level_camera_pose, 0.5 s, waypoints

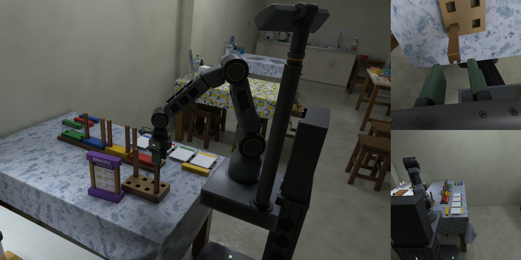R -102 616 1012, 1 100 0, 40 -1 92, 34. Base. Camera 839, 3 42 91, 100 -8 0
R475654503501600500540499592034 B500500500

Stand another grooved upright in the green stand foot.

R473666504500600500540500592034
